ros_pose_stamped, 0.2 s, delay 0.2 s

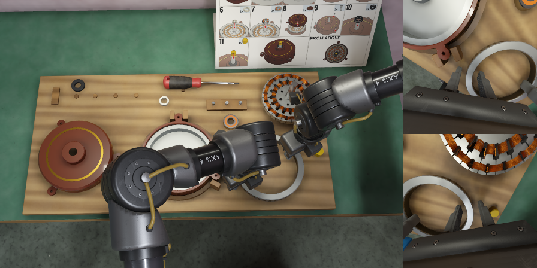R 453 -223 44, 0 1 -100, 9 -100 -1, 37. L 438 -67 44, 0 0 -100, 9 -100 0, 37. Base. Camera 212 142 1088, 34 -15 -93, -41 -91 0
right_pose: {position: {x: 0.4528, y: -0.2231, z: 0.0439}, orientation: {x: -0.999, y: -0.045, z: 0.000, w: 0.003}}
right_gripper: {position: 0.0371}
left_pose: {position: {x: 0.4384, y: -0.0665, z: 0.0439}, orientation: {x: 0.999, y: 0.044, z: -0.001, w: 0.001}}
left_gripper: {position: 0.0368}
base: {forward: 0.0000, left: 0.0000, turn_left: 0.000}

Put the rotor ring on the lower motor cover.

right_pose: {position: {x: 0.4529, y: -0.2233, z: 0.0437}, orientation: {x: -0.999, y: -0.045, z: 0.000, w: 0.003}}
right_gripper: {position: 0.0001}
left_pose: {position: {x: 0.4384, y: -0.0668, z: 0.0436}, orientation: {x: 0.999, y: 0.044, z: -0.001, w: 0.001}}
left_gripper: {position: 0.0000}
base: {forward: 0.0001, left: 0.0000, turn_left: 0.000}
